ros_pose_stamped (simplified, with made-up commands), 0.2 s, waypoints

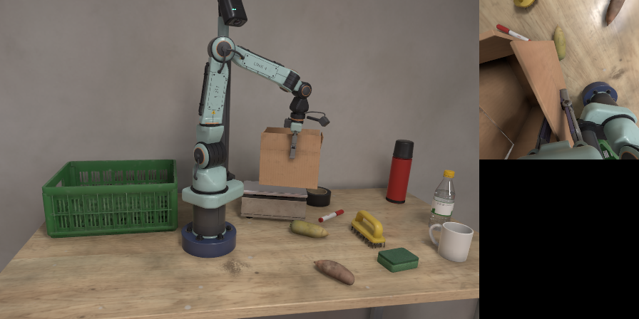R 150 229 276, -7 2 -100, 42 -91 -5, 4. Camera 630 -739 543, -56 79 -27, 81 59 3
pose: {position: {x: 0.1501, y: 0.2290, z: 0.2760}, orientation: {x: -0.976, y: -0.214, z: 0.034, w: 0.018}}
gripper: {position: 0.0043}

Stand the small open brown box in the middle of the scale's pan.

pose: {position: {x: 0.1099, y: 0.2517, z: 0.2557}, orientation: {x: -0.973, y: -0.227, z: 0.038, w: 0.023}}
gripper: {position: 0.0004}
